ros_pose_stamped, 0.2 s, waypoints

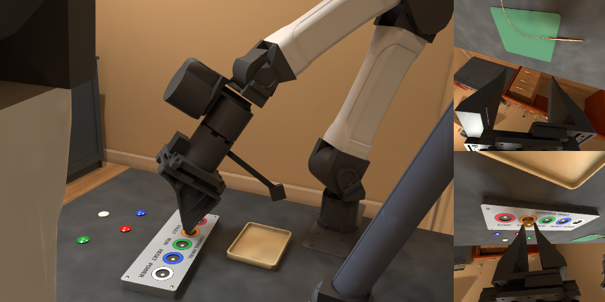R 255 -131 832, 42 35 -84, -64 77 0, 17. L 344 343 911, 41 -35 -84, 18 94 -30, 75. Camera -31 337 1150, 41 -85 -34, -89 -45 4
right_pose: {position: {x: 0.2550, y: -0.1309, z: 0.8320}, orientation: {x: -0.325, y: 0.902, z: 0.099, w: 0.268}}
right_gripper: {position: 0.0171}
left_pose: {position: {x: 0.3444, y: 0.3431, z: 0.9114}, orientation: {x: 0.056, y: 0.958, z: -0.167, w: 0.226}}
left_gripper: {position: 0.0750}

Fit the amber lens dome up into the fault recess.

right_pose: {position: {x: 0.2547, y: -0.1300, z: 0.8281}, orientation: {x: -0.325, y: 0.902, z: 0.099, w: 0.268}}
right_gripper: {position: 0.0155}
